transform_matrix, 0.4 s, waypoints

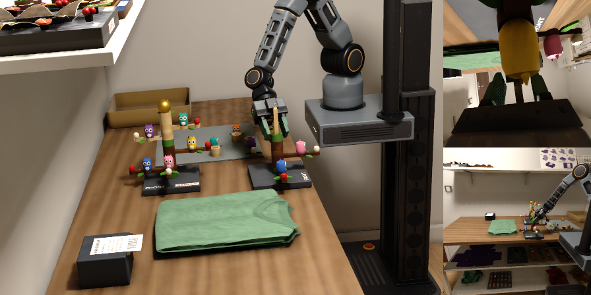R 337 370 969, -16 73 -66, -98 -22 0, 46. Base. Camera 524 2159 1594, -1 -94 -34, -100 4 -8
matrix: 0.148 -0.976 -0.160 0.337 -0.648 -0.218 0.730 0.370 -0.747 -0.004 -0.665 0.969; gripper: 0.046
base: 0.000 0.000 0.000

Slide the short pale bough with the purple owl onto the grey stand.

matrix: 0.134 -0.981 -0.144 0.352 -0.651 -0.196 0.733 0.304 -0.747 -0.005 -0.665 1.000
